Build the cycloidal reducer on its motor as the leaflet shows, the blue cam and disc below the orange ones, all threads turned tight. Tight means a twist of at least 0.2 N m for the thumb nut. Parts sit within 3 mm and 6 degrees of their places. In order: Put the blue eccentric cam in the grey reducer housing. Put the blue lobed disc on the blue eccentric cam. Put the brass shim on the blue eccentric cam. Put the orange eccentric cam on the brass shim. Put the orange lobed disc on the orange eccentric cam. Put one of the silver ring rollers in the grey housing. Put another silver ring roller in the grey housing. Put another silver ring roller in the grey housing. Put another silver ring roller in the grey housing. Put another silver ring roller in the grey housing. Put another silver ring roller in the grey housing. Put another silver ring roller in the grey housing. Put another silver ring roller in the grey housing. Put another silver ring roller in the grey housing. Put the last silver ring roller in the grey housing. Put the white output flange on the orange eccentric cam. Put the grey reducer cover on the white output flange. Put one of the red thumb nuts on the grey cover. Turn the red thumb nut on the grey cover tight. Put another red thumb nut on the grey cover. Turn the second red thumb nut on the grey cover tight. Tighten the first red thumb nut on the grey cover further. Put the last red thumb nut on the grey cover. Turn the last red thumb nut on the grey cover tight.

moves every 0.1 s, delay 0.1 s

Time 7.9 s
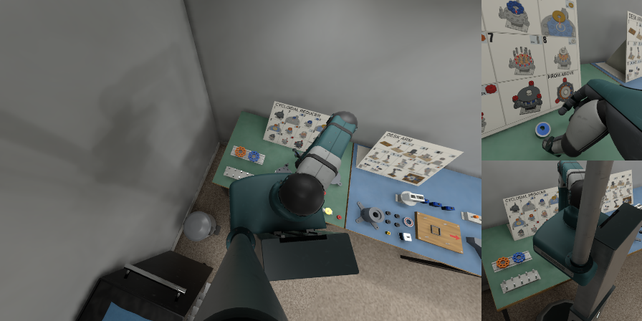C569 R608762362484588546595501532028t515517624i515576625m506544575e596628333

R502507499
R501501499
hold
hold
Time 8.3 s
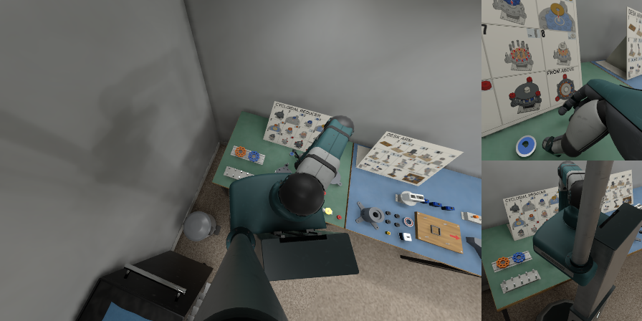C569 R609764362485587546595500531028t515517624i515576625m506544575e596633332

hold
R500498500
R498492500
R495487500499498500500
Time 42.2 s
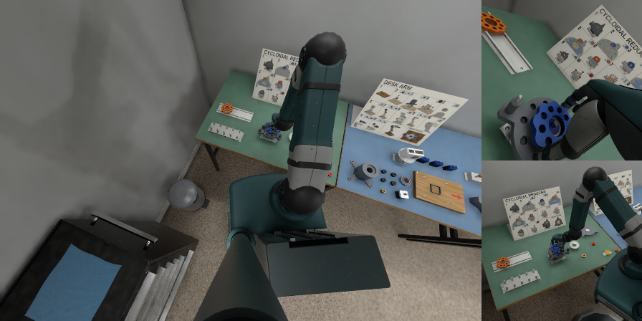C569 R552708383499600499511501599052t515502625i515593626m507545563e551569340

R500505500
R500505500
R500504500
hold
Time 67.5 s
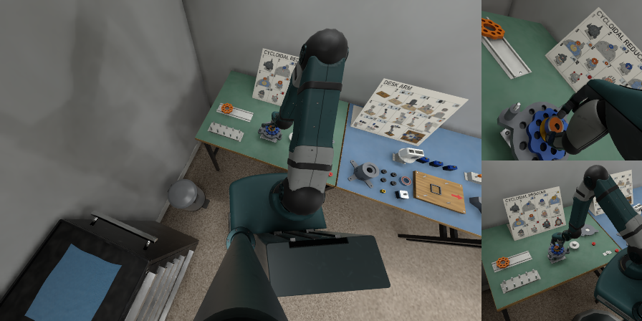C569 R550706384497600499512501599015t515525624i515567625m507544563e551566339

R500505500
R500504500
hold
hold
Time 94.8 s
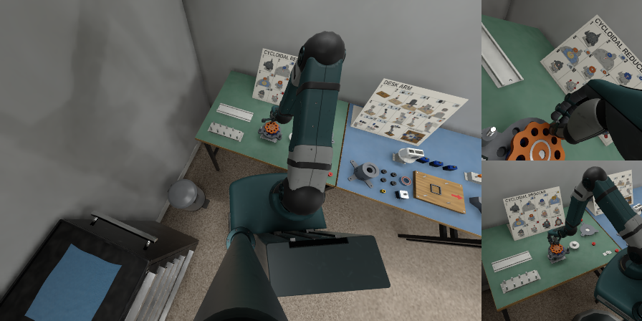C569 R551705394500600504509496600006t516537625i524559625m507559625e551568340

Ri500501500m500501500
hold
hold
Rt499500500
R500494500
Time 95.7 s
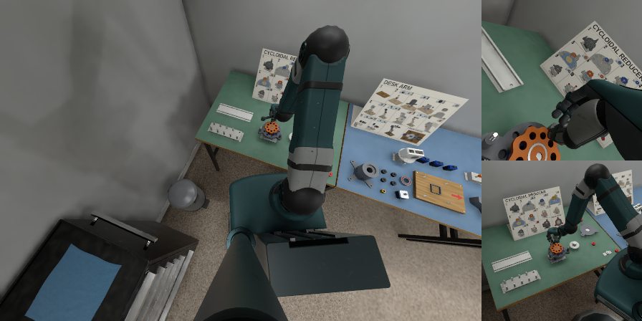C569 R548699393500600504507496600015t515532625i524562625m507562625e549564337

R451491484498488500500
R447499482498487500500
R446504482498487500500
R446510483499487500500
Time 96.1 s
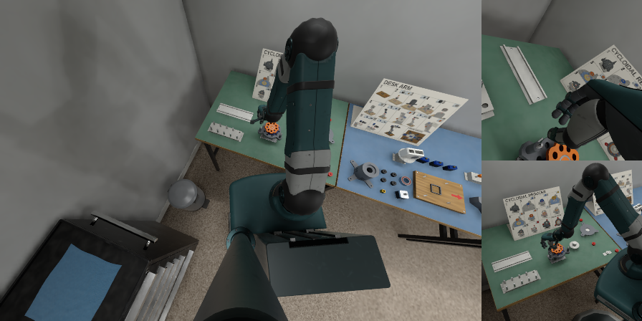C569 R530696386500600501490499600015t515532625i524562625m507562625e540558333

R446515483499487500500
R447520482499487500500
R449523483500487500500
R458527486500490500500
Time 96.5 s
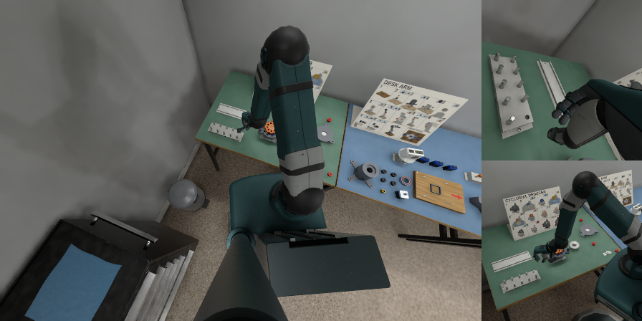C569 R509702379500600500472500596015t515532625i524562625m507562625e527562334

R469530489500493501500
R481531493500496501500
R491528496
R497524499
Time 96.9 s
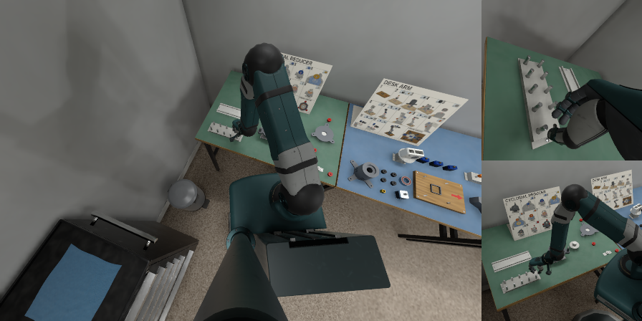C569 R498714375500600500463500593015t515532625i524562625m507562625e517573338

R499519499
R499512499
R500505500
hold
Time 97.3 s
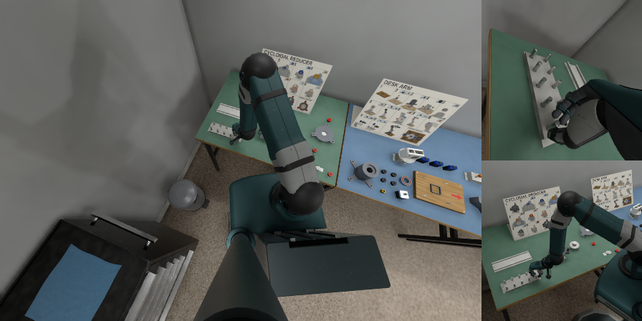C569 R498721375500600500463500593015t515532625i524562625m507562625e515580341

hold
Rt500504500i500497500m500496500
Rt500506500i500496500m500495500
Ri500495500m500495500
Rt500505500i499495500m500495500
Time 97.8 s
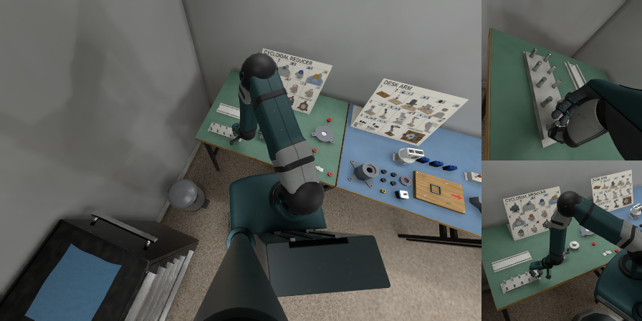C569 R498721375500600500463500593009t515535625i524560625m507559625e515581341

Rt500505500i499495500m500495500
Rt500501500m500495500
Rt501504498i500499499m500499499
Rt501509497i499498499m499498498
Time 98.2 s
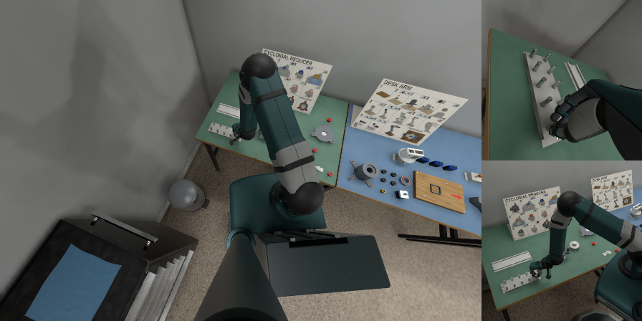C569 R498721375500600500463500593003t515537625i524556626m507554626e515581341

Rt501510497i499498499
Ri499496498m500497498
Ri499494498
hold
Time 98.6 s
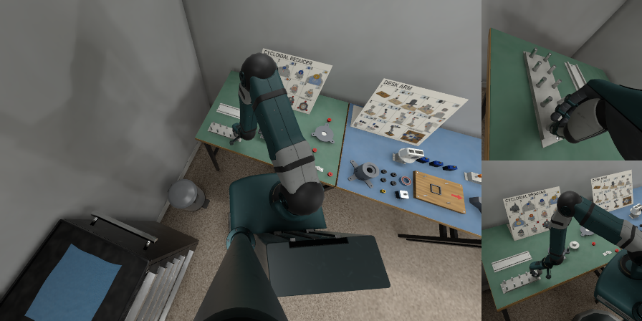C569 R498721375500600500463500593001t515540624i524557626m506554625e515581341

hold
R500496500
R500492500
R500486500
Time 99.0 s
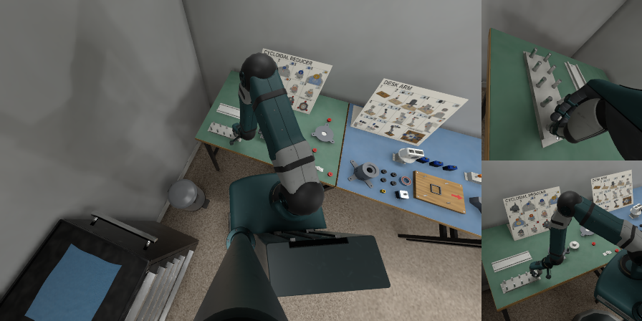C569 R498720375500600500463500593001t515540624i524556626m507554625e515580341

R502480500
R510470502500502500500
R521461506500505500500
R533457509500508500500
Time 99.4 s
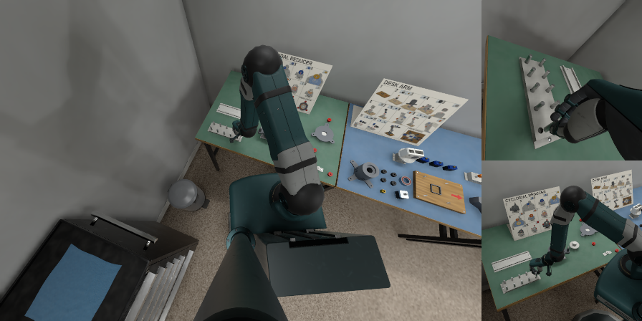C569 R499712375500600500464500593001t515540624i524556626m507554625e518573338

R541459511499510500500
R546463512499512500500
R550467513500512500500
R554475515500513500500
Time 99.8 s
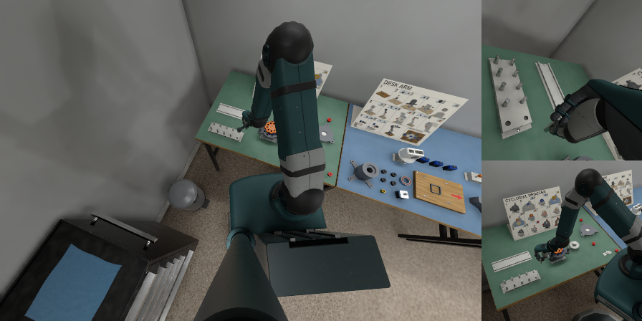C569 R514696379500600500477500597001t515540624i524556626m507554625e529558331

R558484516500514499500
R560493517500514500500
R562499517500514499500
R560504515500513499500
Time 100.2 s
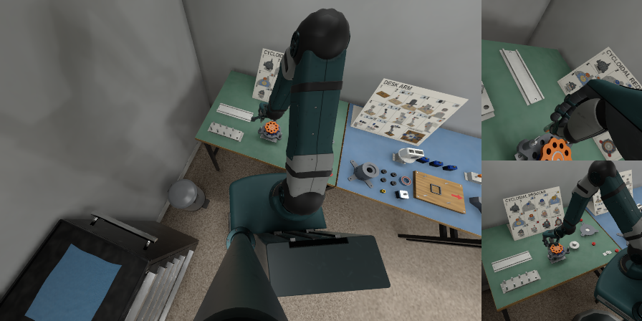C569 R536688385500600500496500600001t515540624i524556626m507554625e542552328

R556508514500512500500
R539513510500509500500
R521518505
R507515501
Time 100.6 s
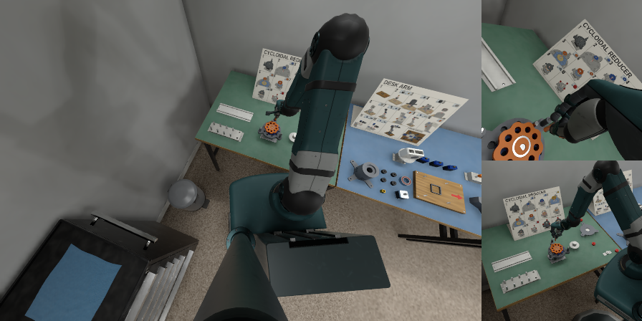C569 R556691391499600500513500599001t515540624i524556626m507554625e552556331

hold
hold
R501500499
hold
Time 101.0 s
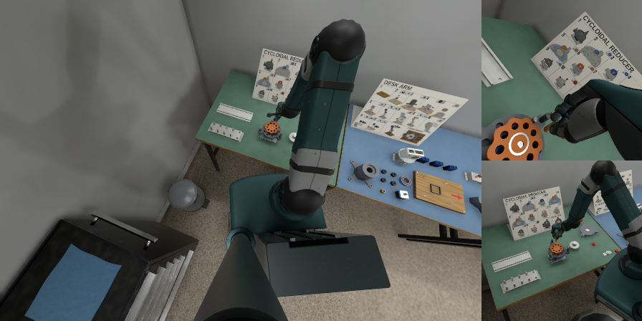C569 R558695391500600500514500599001t515540624i524556626m507554625e554559334

hold
hold
R501502500501502501500
R502504501501503502500
R502505501502504502500
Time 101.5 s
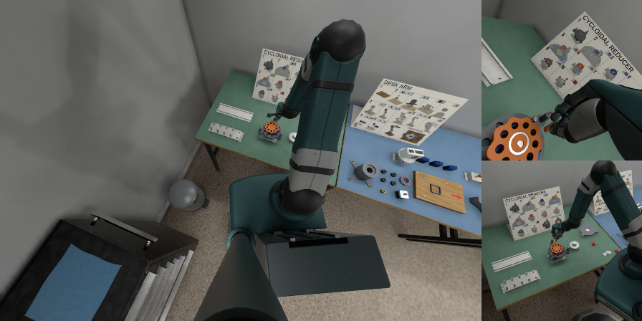C569 R558695391500600501514499599001t515540624i524556626m507554625e554559334

R502505500502503502500
R501506499501502501500
R501506500500501501500t500507498m499498500
R500506500
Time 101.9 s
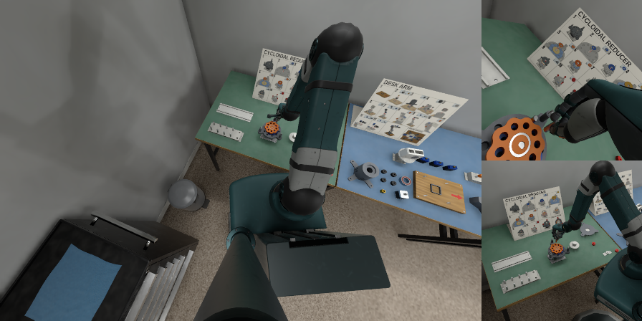C569 R558697391497600503519498598001t515540624i524556626m507554625e554561335

R500506500
R500506500t501507497i499496498m500496498
R500506500
R500506500
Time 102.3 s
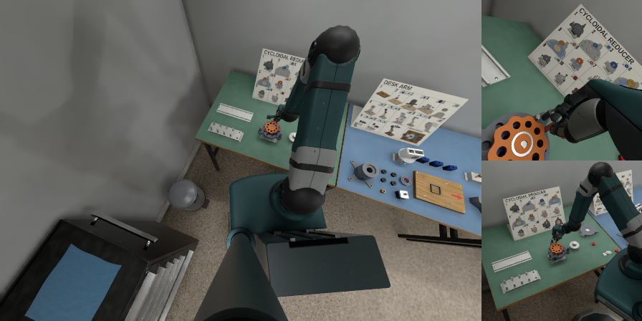C569 R558700392497600502519498598000t515540624i524556625m506554625e555564337

R500505500
R500505499
R500505499
R500505500
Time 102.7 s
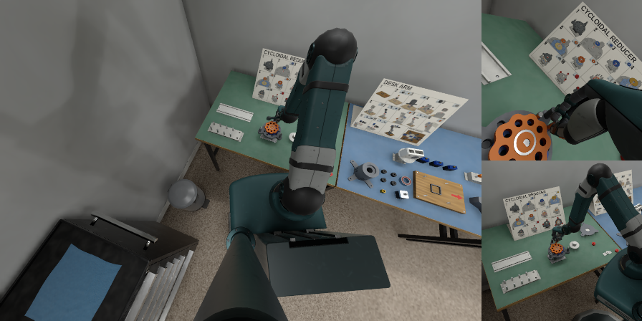C569 R558702391497600502519498598000t515540624i524556625m506554625e555565338

R500504500
R500504500
R500503499
R500502500
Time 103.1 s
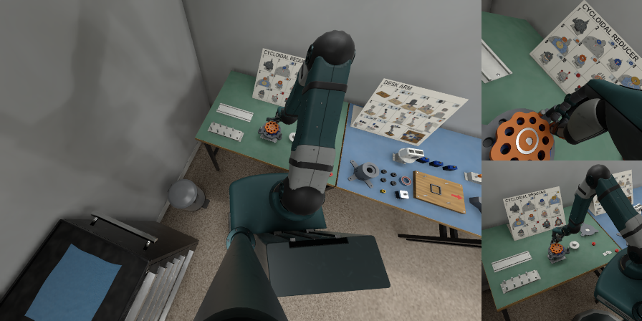C569 R558704391497600502519498598000t515540624i524556625m506554625e555567339

hold
hold
Ri499496499
Rt501506498i499497499m500499499
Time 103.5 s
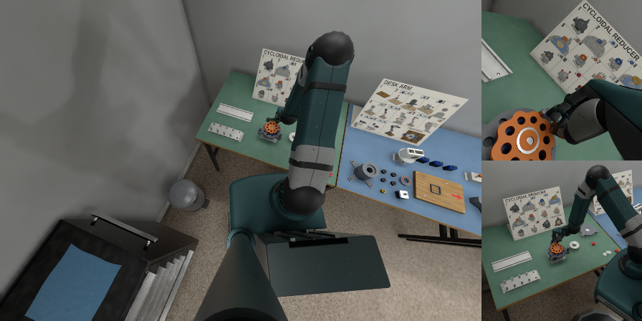C569 R558705391497600502519498598000t515540624i524556625m506553625e555567339

Rt501500500i500501500m500503500
Rt500494500i500504500m500507500
Rt500492500i500505500m500507500
Rm500506500
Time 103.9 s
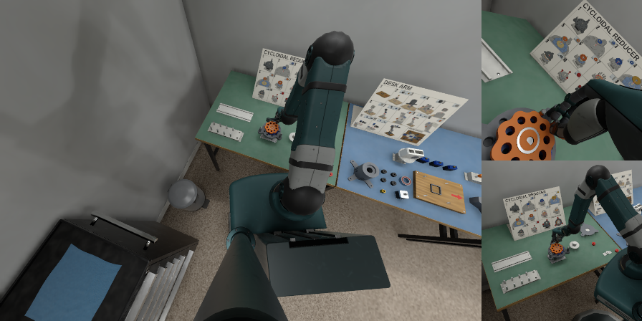C569 R558705391497600502519498598004t515538624i524558625m506557625e555567339

hold
Rm500501500
hold
R500494500
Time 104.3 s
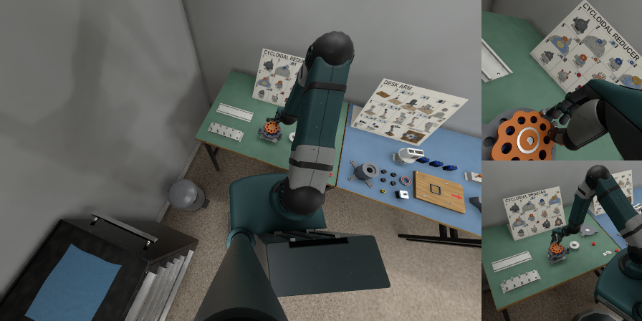C569 R558705391497600502519498598015t515532624i524561625m506562625e555567339

R500486500
R488479499500497500500
R469477499500493500500
R452483499499488499500
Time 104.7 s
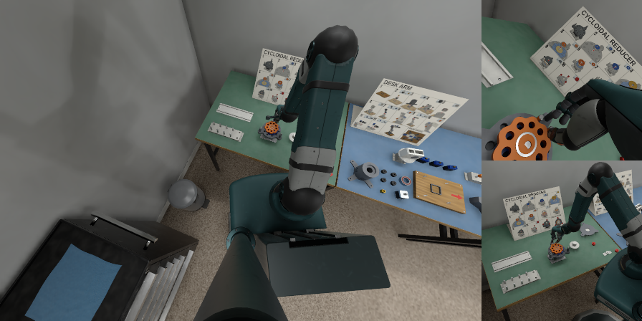C569 R555699391497600503517498599015t515532624i524562625m506562625e553563337

R443492499498486499500
R439500498498485499500
R438506498499485499500
R437511498500484499500
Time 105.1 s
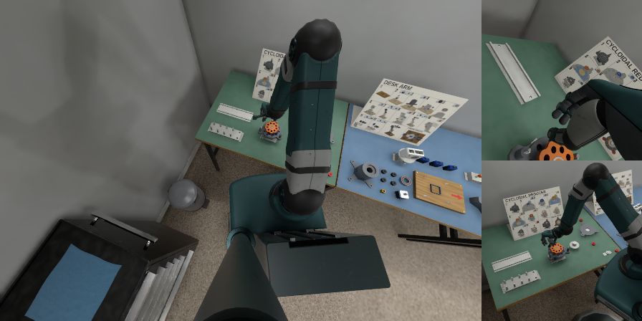C569 R533696390498600500497500600015t515532624i524562625m506562625e542559334

R437515498500485499500
R438517498500486500500
R438518498500486500500
R443521498501487500500
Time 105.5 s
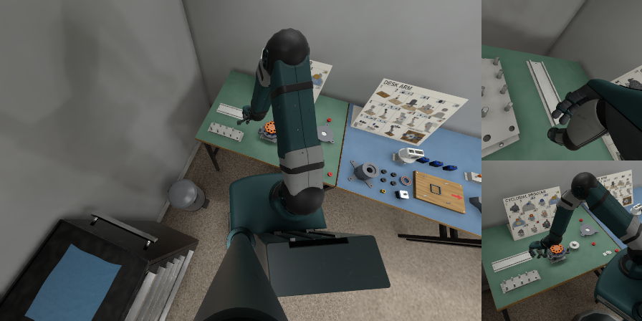C569 R509702390499600500476500597015t515532624i524562625m506562625e529564336

R451526498501489500500
R466529498500493500500
R481530498500496500500
R493528499
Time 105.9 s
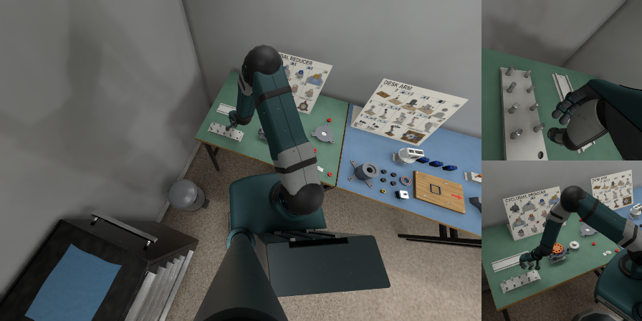C569 R492712389500600500463501593015t515532624i524562625m506562625e517574339

R498524499
R499516500
R500507500
hold
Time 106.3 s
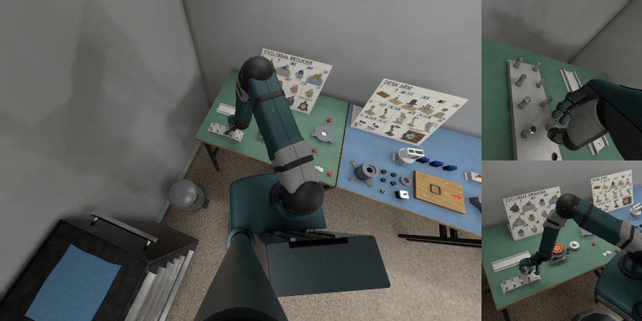C569 R491721389500600500462500593015t515532624i524562625m506562625e515583342

hold
Ri500499500
Rt500503500i500495500m500496500
hold
Ri500495500m500496500
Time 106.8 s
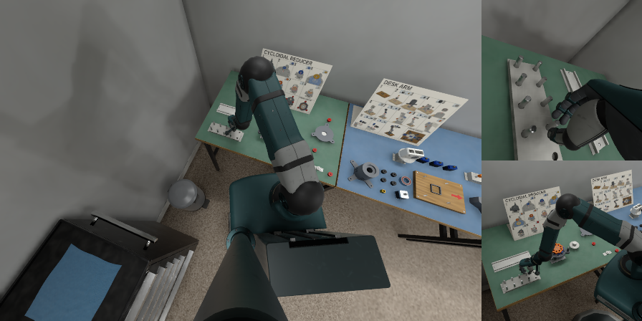C569 R491721389500600500462500593014t515532624i524560625m506561625e515583342

Rt500503500i500495500m500496500
Ri500495500m500496500
Rt500503501i500495500m500496501
Rt500499501m500495501
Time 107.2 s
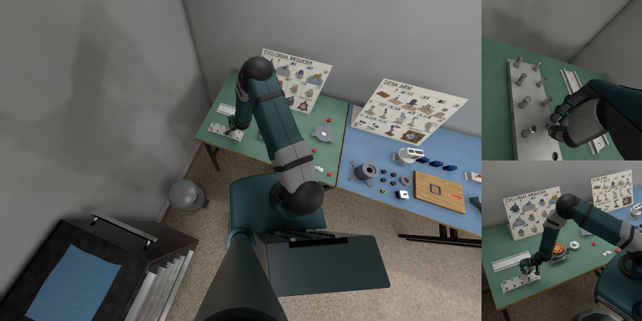C569 R491721389500600500462500593005t515536624i524554626m506556625e515583342

Rt500501499i499499499m500500499
Rt500506498i499498499m500499498
Rt501509497i499498499
Ri499496499m500497499
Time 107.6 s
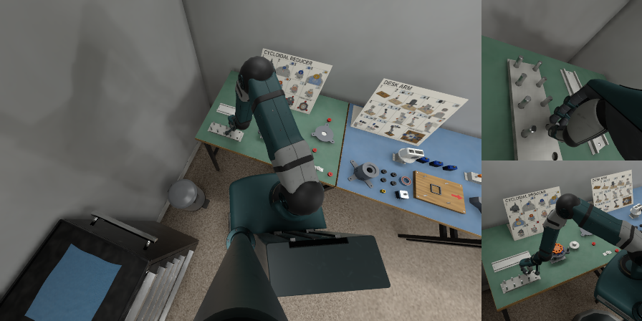C569 R491721389500600500462500593003t515536624i524552625m506555625e514583342

Rt500504499i499497499m500497499
Ri499496499
Ri499497499
R500497500
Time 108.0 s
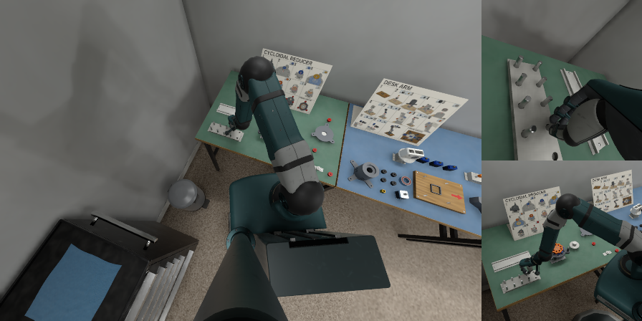C569 R491721389500600500462500593001t515537624i524552626m506555625e514584342

R500493500
R500488500
R501484500
R509476500500502500500
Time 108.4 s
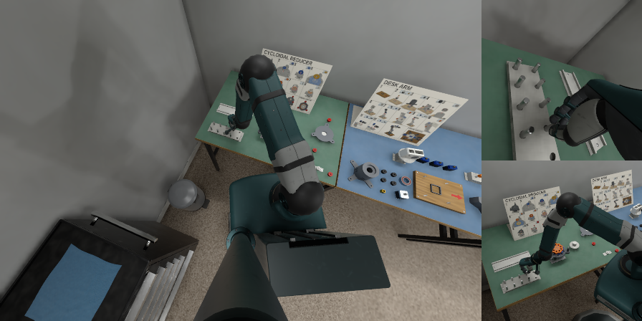C569 R491719389500600500462500593001t515537624i524552626m506554625e515581341

R522468501500505500500
R535466502500507500500
R546469502500510500500t501506498
R552473503500511500500i499497499
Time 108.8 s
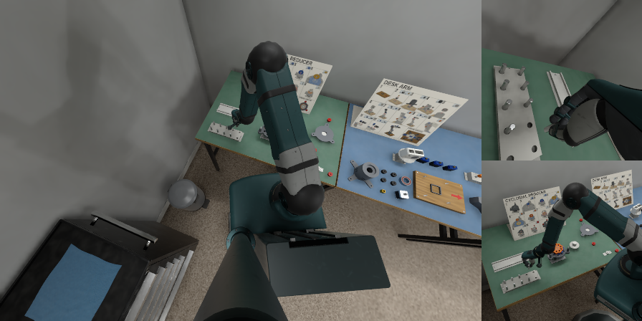C569 R499707390500600500468500595001t515537624i524552626m506554625e521571338

R555475503500512500500t501507498m500497499
R556477503499512500500i499496498m500496498
R557479503499512500500
R557484503500512499500
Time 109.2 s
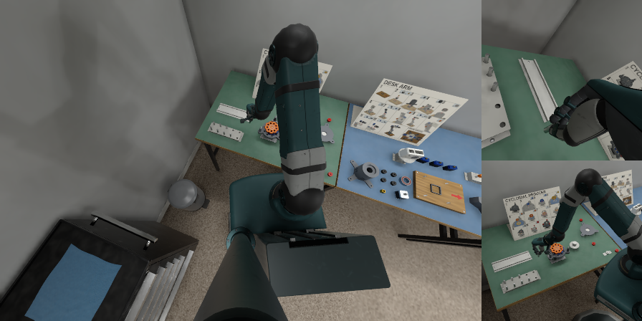C569 R520696390499600500484500599001t515537624i524552626m507554625e533561334

R556491503500512499500
R546500503500510500500
R530508502500507500500
R515510501
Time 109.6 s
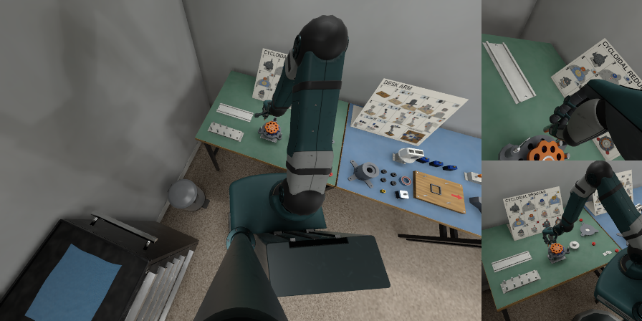C569 R540692392500600500500500600001t515537624i524552625m507554625e544557333

R506506500
hold
hold
R501500500
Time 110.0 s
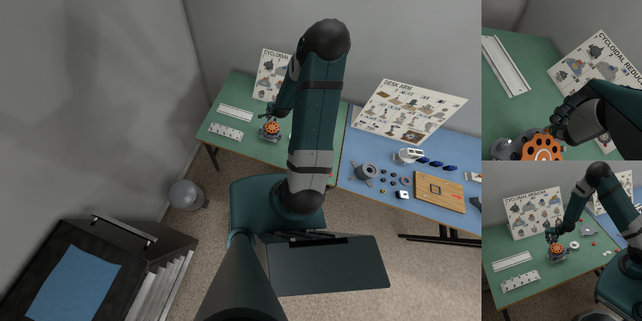C569 R544695392500600500503500600001t515537624i524552625m507554625e546559334

hold
hold
R501500500
hold
R500500500500500500500
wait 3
R500502501500499499500
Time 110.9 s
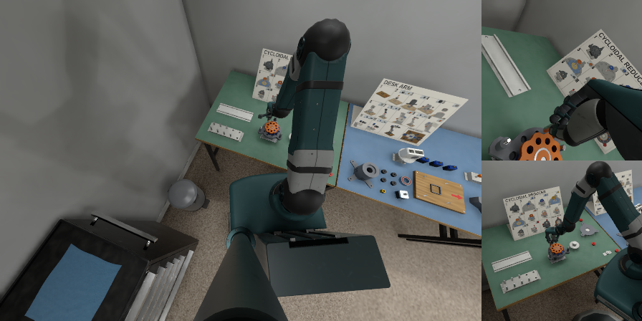C569 R544695392500600500503500600001t515537624i524552625m507554625e546559334

R500504502499498499500t501507498i499497499m499496498
R499506502499498499500
R499506501
R500506501
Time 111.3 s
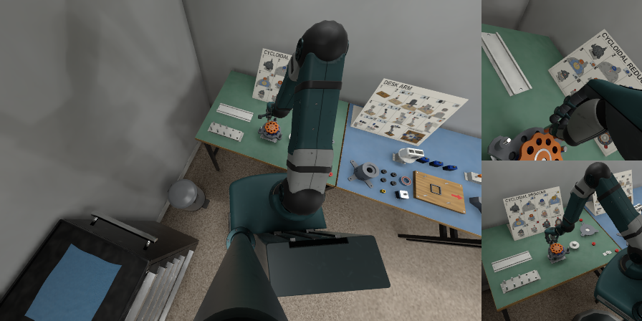C569 R544697392501600499501501600000t515538624i524552625m506554625e546560335

R501506501
R500506500
R500506500
R500505500
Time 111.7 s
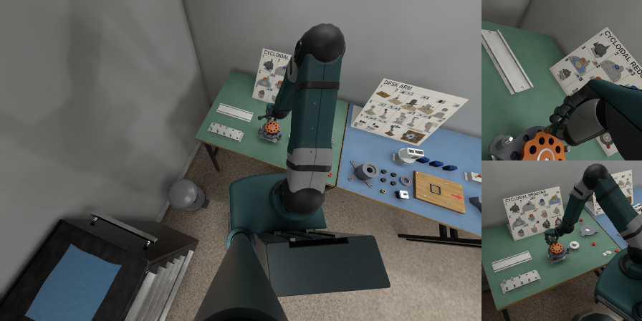C569 R544699392501600499501501600000t515538624i524552625m506554625e546562337

R500505500
R500506500
R500506500
R501506499
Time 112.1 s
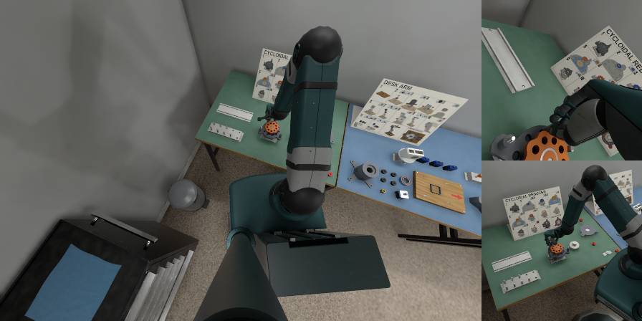C569 R544702393501600499501501600000t515538624i524552625m506554625e546564338

R501505499
R501504499
R500504500
R500504500
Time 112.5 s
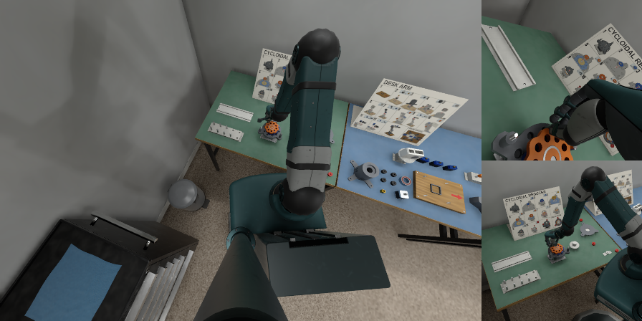C569 R545704392502600499501501600000t515538624i524552625m506554625e547566339

R500503500
hold
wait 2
Rt500504499i500498499m500498499
Rt500501500i500499500m500499500
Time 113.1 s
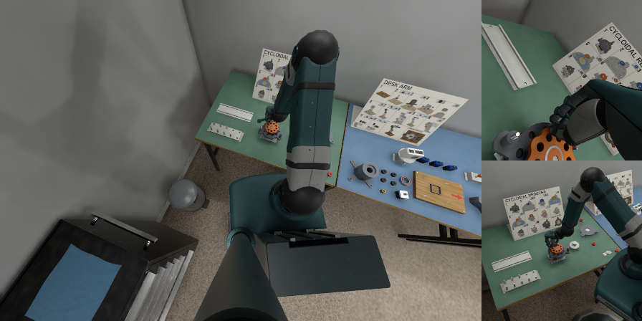C569 R544705392502600499501501600000t515538624i524552625m506554625e547567340

Rt500498500i500502500m500502500
Rt500496500i500504500m500504500
Rt500494500i501509500m500506500
Ri500509500m500507500
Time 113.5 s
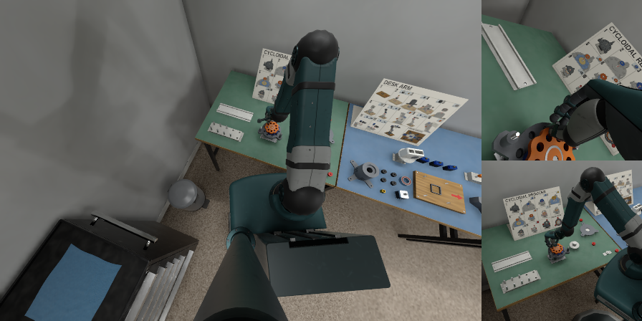C569 R544705392502600499501501600005t515536624i524554625m506556625e547567340

Rt500498500i499506500m500504500
Ri499502500
hold
Ri500499500
R500496500
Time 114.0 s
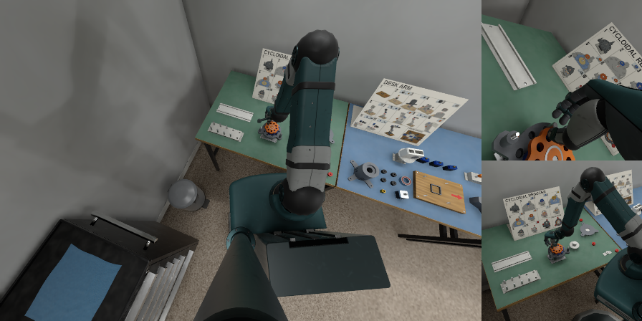C569 R544705392502600499501501600016t515532624i524562625m506562625e547567340

R499489500500499500500
R492482498500498500500
R479477494500495500500
R464479491500492500500
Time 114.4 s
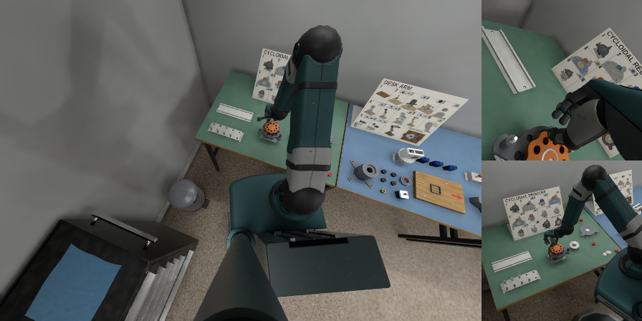C569 R542700392502600500499500600015t515532624i524561625m506562625e546564338

R452488489501489500500
R446500488500488501500
R445509487500488501500
R445514487500488501500
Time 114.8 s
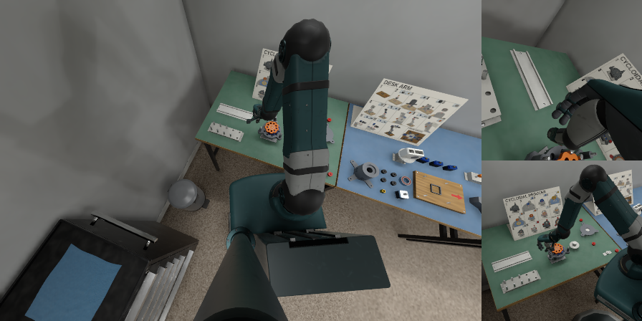C569 R524696388502600500484500599015t515532624i524561625m506562625e537559334

R445516487500488501500
R445517487499488501500
R445517487499488501500
R450519488500489501500
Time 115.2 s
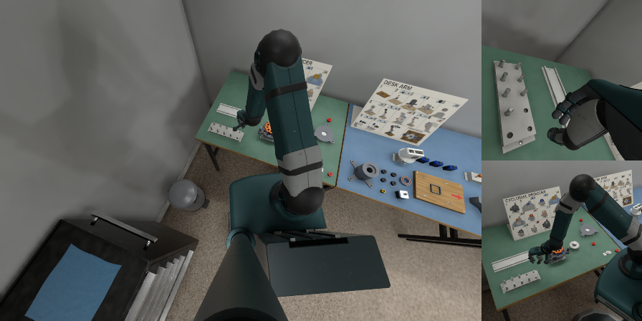C569 R502703383501600500467500594015t515532624i524561625m506562625e524564335

R460524490500492501500
R473529493500495501500
R485529496500497501500
R494526498
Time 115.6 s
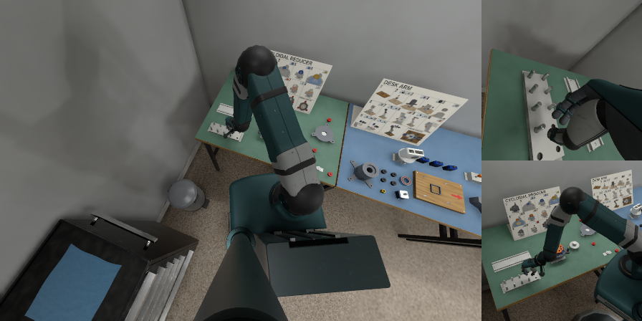C569 R488713379500600500458500591015t515532624i524561625m506562625e513573336

R498521499
R499515500
R500507500
hold
